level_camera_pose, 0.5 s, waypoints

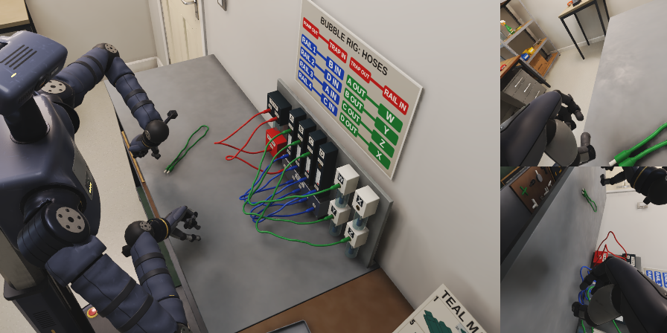R -158 1053 776, 73 68 7, -9 0 100, 12, tips 15 28 124, 15 66 125, 7 43 74, -10 40 66, -22 39 60. L -358 1086 1137, 8 99 13, 87 0 -49, 11, tips 17 -29 106, 18 -66 108, 7 -43 74, -10 -41 66, -21 -39 60. Base. Camera 1157, 0 71 71, 100 0 0
R461763444573568507491500600012t500500500i500500500m500500500r500500500l500500500 L410772534508599513587500451011t500500500i500500500m500500500r500500500l500500500 B500500500

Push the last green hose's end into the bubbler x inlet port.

L417776531507599514590500455011t500501500m499500499
